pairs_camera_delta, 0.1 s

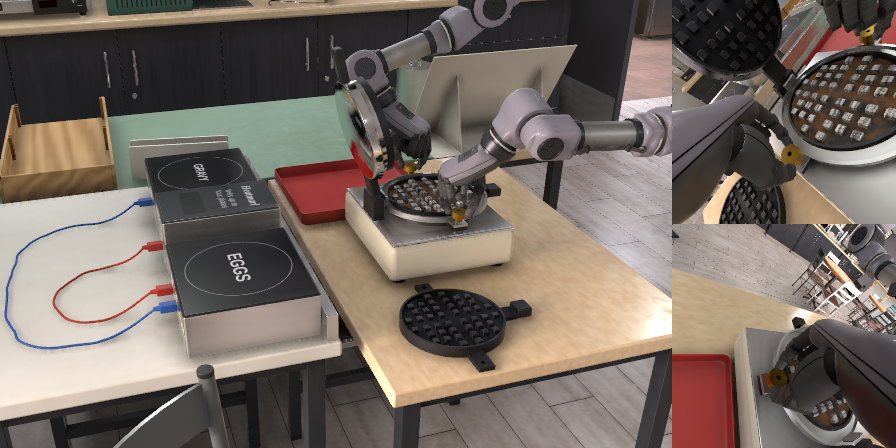R 156 -127 1616, 0 89 45, 94 16 -31, 11, tips 15 28 124, 22 64 125, 5 44 66, -11 40 58, -27 38 53. L 225 -25 1415, 1 89 45, 98 7 -16, 11, tips 11 -28 124, 22 -63 125, 5 -44 65, -11 -40 58, -27 -39 52. Base. Camera 747, 0 -89 -45

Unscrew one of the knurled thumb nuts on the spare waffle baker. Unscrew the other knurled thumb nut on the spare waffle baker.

R: position x=-2 y=+1 z=+1 rotation rx=+0.1 ry=+19.2 rz=+9.7 grip=+1 thumb thumb_x=+0 thumb_y=-1 thumb_z=+0 index index_x=+0 index_y=+0 index_z=-1 middle middle_x=+0 middle_y=+0 middle_z=+1 ring ring_x=+0 ring_y=+0 ring_z=+1 little little_x=+0 little_y=-1 little_z=+1 | L: position x=-2 y=-1 z=+1 rotation rx=+0.1 ry=+20.1 rz=+10.1 grip=-1 thumb thumb_x=+1 thumb_y=-1 thumb_z=+0 index index_x=+0 index_y=+0 index_z=+0 middle middle_x=+0 middle_y=+0 middle_z=+1 ring ring_x=+0 ring_y=+0 ring_z=+0 little little_x=+0 little_y=+0 little_z=+0 | base forward=+0 left=+0 turn_left=+0.0
